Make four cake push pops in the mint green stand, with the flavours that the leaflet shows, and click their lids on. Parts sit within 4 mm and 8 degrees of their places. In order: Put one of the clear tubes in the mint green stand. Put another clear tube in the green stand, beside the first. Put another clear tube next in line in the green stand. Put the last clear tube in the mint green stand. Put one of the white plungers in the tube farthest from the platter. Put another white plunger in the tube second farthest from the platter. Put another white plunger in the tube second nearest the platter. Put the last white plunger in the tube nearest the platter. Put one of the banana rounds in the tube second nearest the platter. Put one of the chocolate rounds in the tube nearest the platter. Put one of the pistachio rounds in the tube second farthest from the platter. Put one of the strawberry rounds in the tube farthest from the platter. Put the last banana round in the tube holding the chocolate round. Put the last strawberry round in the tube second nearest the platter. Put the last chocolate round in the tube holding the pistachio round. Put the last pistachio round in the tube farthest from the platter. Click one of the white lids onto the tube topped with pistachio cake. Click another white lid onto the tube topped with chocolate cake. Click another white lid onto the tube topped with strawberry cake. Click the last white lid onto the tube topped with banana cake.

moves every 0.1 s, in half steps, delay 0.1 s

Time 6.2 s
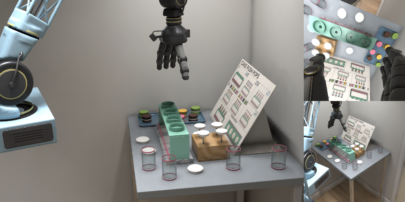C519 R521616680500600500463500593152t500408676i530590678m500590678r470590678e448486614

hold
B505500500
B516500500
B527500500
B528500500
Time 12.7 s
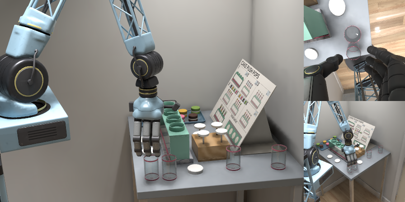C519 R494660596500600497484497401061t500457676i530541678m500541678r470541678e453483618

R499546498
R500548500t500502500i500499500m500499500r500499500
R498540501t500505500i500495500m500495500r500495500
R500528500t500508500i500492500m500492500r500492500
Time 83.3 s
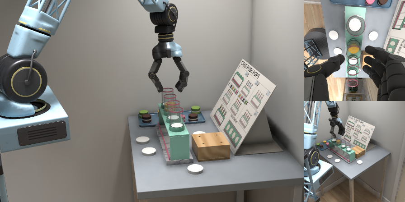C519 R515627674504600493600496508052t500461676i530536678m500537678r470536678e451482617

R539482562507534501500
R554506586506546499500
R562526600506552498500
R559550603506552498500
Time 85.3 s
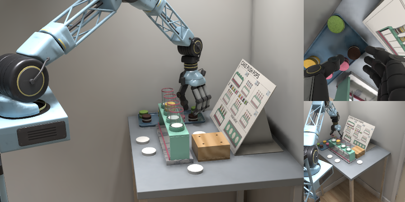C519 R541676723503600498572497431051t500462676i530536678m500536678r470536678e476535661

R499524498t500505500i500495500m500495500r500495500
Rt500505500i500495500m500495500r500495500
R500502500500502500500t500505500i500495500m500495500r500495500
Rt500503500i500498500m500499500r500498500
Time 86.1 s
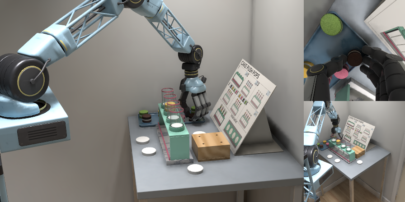C519 R541681723503600498572496430037t500470675i530527677m500531678r470527677e477537662

Ri500498500r500498500
R499492498
R499478498
R500454500
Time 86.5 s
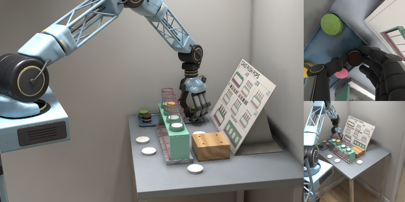C519 R541679723503600498572496430036t500470675i530525677m500530678r470526677e476536661

R500430500
R496408495500494500500
R485396485500484500500
R475388472500472500500
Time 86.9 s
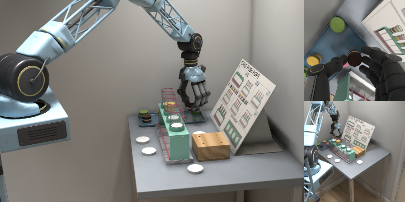C519 R540663722503600498575496434035t500471675i530525677m500530678r470526677e472524657

R464382461498464501500t500503500e471404436
R456382453498456501500
R451388447499450503500m500495499
R444402441499448503500i500499500
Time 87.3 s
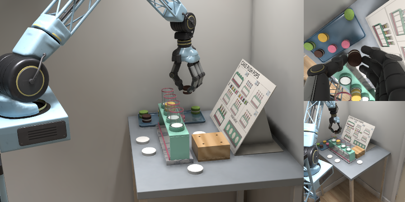C519 R531637712504600499593496462035t500471675i530525677m500529678r470526677e465505643

R438420437499446503500
R434444432498446501500
R432470427498448501500
R438492435497456503500i500501500m500496499
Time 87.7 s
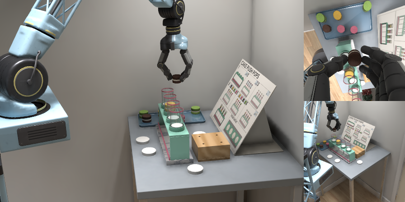C519 R520627700505600501600495493034t500471675i530525677m500529678r470526677e456489628

R452506449497466503500t500502500
R470510469499478503500t500501500
hold
hold
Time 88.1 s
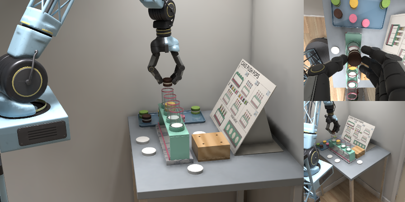C519 R512628693504600501599496511035t500471676i530525677m500529678r470526677e454486622

hold
hold
R500510500m500497500
R500520500
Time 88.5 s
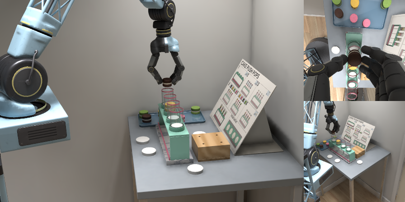C519 R513629693504600501599496511035t500471676i530525677m500529678r470526677e454486623

R500526500r500501501
R500524500m500498499
R500520500t500501500m500499500r500499500
R500518500t500499500m500501500r500499499
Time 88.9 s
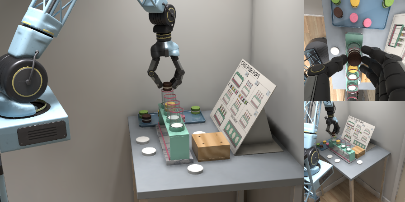C519 R513634693503600500599497510035t500470676i530525677m500529678r470526678e456488624

Ri500501500r500500499
Rt500498500i500502500m500501500r500502500
Rm500501500
Rt500497500i500504500m500503500r500504500
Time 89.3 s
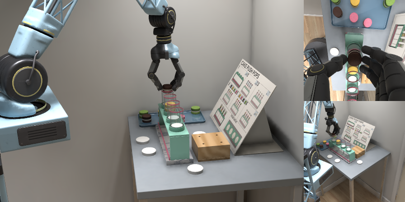C519 R513635693503600501599496510038t500469676i530527677m500531679r470527677e457488625

Rt500496500i500504500m500504500r500504500
Rt500497500
Ri500503500m500501499r500503500
hold
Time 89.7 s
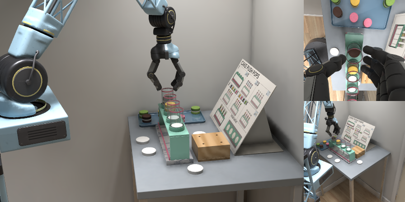C519 R513635693503600501599496511045t500465676i530532677m500534678r470531677e457488625

Ri500502501m500499500r500502501
R500496500t500497500i500504501m500502500r500504501
R500490500t500495500i500505500m500503500r500505500
R500480500t500496500i500504500m500503500r500504500
R499470498
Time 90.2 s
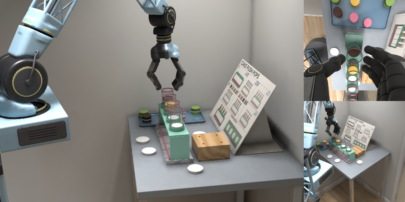C519 R513633693503600501599496511050t500462676i530536678m500536678r470536678e456488624

R499464503495494498500
R495464509486486493500
R489476520483468492500
R482492529486448493500
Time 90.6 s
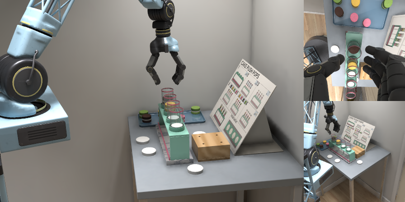C519 R512627694507600496598494517052t500461676i530537678m500536678r470537678e452486626

R477510534489430494500
R476524541492418492500
R470536547494408492500e513514514
R468546548494402492500e520516511
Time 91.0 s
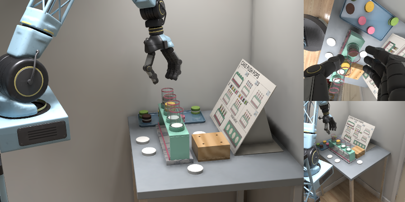C519 R508630701514599494577493563052t500461676i530537678m500536678r470537678e453488629

R468552548497398493500
R467556551499396494500
R467556551501394493500
R469558550504392494500
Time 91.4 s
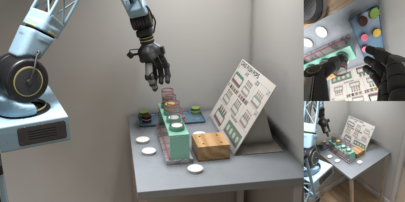C519 R501640712520598504517492598052t500461676i530537678m500536678r470537678e458492631

R471558549504392494500
R473560549505396496500
R473558549504400498500
R474554546504406500500e599576477
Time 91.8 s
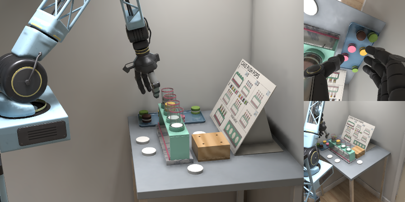C519 R494653724513597521439492579052t500461676i530537678m500536678r470537678e472502631

R477550542504410500500e604586473
R479548542504416500500e602596474
R480546541503418501500
R480546541503422501500
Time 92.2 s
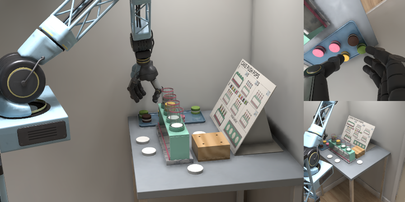C519 R489662731501597526407491536052t500461676i530537678m500536678r470537678e491520627

R482544538503424503500
R482536534503436503500
R491522519503462501500
hold
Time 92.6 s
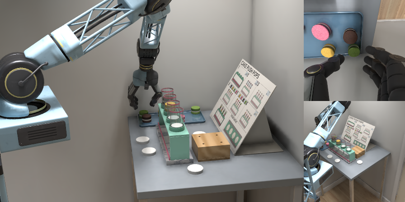C519 R486670739487596524401490489052t500461676i530537678m500536678r470537678e503539626

hold
hold
hold
hold
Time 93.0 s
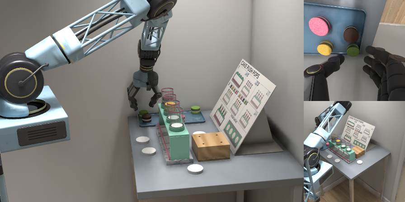C519 R486670739487596525401490487052t500461676i530537678m500536678r470537678e503539626

R500500504508488509500
R501502508514478518500
R506504504513482514500
R503500503507492506500
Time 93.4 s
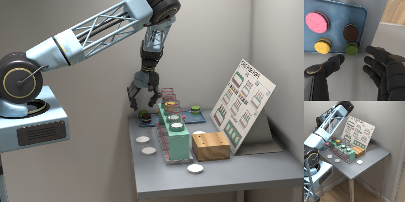C519 R486671740477593529404484476052t500461676i530537678m500536678r470537678e509548620

hold
hold
hold
hold
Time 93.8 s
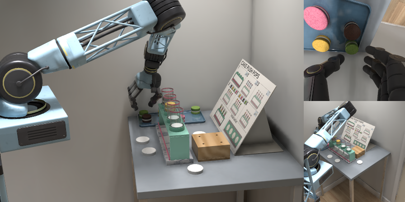C519 R486670740477593530404484475052t500461676i530537678m500536678r470537678e510549620

R499522498
R500546500t500502500i500498500m500498500r500498500
R500554500t500505500i500495500m500495500r500495500
R500542500
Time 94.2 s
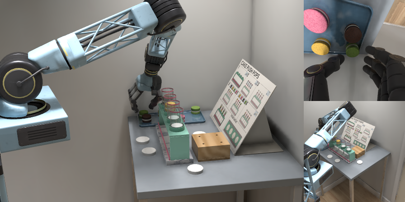C519 R486677740476593530405484475049t500462676i530535678m500535678r470535678e510553621

R501524497t500505500i500495500m500495500r500495500
Rt500505500i500495500m500495500r500495500
Rt500502500i500499500m500499500r500499500
Rt500503499i500498500m500499500r500499500
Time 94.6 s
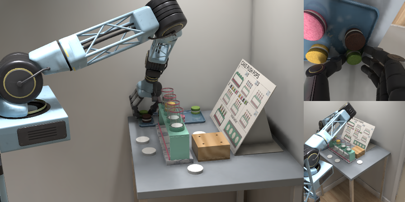C519 R486680740477593530404484475040t500467676i530532678m500530678r470530678e511554622

Rt500505498i500497499m500498499r500499499
Rm500497499
Rt500505499i500496500m500496499r500498500
Ri500496500m500495499r500499500
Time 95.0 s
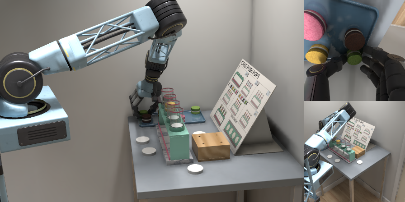C519 R486680740477593529404484475038t500469675i530531678m500531678r470529677e511555622

R501500502
R501494502r500499500
R501480502i500496499m500494499e502496490
R500456500e500482485
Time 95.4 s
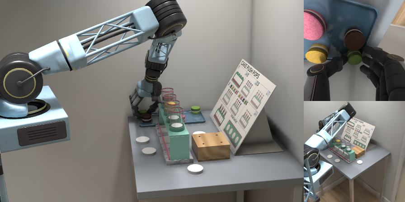C519 R486679740477593530404484475037t500470675i530530678m500530678r470528677e511554622

R499430498r500499500e495462478
R502416488500510500500t500502500m500496499e492446466
R505418470500530500500t500501500i500501500r500501500e496442445
R508428453500546500500e487424438
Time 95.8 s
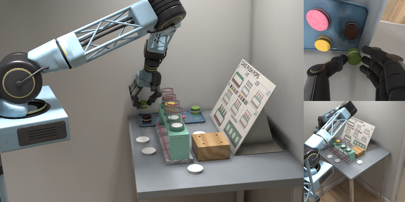C519 R486664738480593532403484484036t500470676i530527677m500529678r470527677e510545615

R509444449500552500500t500502499i500500501r500501500
R507456451500550500500t500503499r500499500
R506462452500550500500i500499500
R509462449500550500500t500504499m500496499
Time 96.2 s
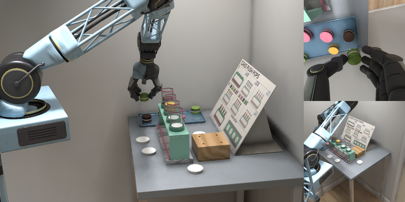C519 R488654728492593537403484519036t500470675i530528678m500529678r470527677e501524608

R507464449500550500500r500499500
R507468451498550501500i500499500
R508472453498550501500
R509470450500552500500m500495499
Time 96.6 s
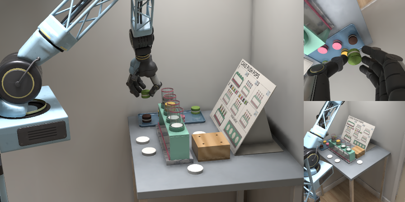C519 R490648718505593538416484551035t500471675i530527677m500529678r470526677e484503609

R508470447499556498500
R510468446499558498500
R511466445499560498500e395434523
R515464437498566501500e399444517
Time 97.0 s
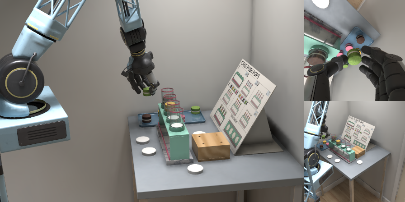C519 R492642707519592533442483579035t500471675i530526678m500529678r470526677e462487614

R516462430498576501500e401450514
R518460425497584499500e410458508
R524460418497592499500e426468501
R530462411497600499500e446476495
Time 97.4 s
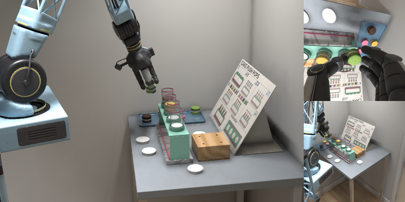C519 R496634692533593518493483598035t500471675i530526678m500529678r470526677e444478615

R535464409497602499500
R540472411497602499500
R547480412497602499500
R552490413497602499500
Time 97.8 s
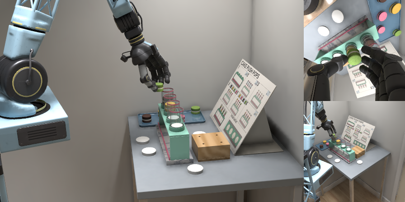C519 R505628674537593493559483579034t500471675i530526678m500529678r470526677e439476614

R554498412498602501500
R551504415498594501500
R545506431498578501500
R532506452496554502500
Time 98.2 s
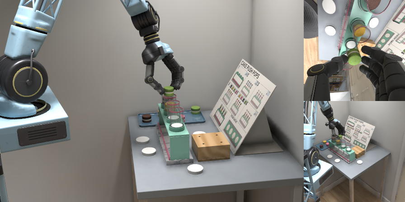C519 R515628657525593472594483528034t500471675i530526678m500529678r470526677e445479616

R514504477498528501500
hold
R499500498t500503500
R500500500t500501500i500501500m500497499r500501500
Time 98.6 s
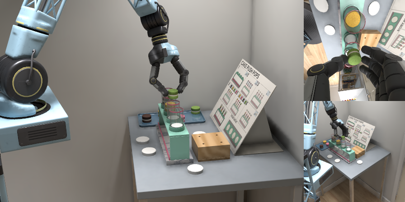C519 R516628654521593469597484516034t500471675i530526678m500529678r470526677e447480617

hold
hold
R498512501t500502500
R499526503m500498500
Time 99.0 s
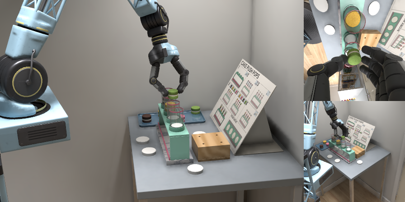C519 R516630654521593469597484517035t500470676i530527678m500528678r470527677e447481617

R499532503t500501500m500499500
R499526503t500500499m500501500e518510507
R499516498t500499500i500501500r500501500
R501506497t500499500m500501500
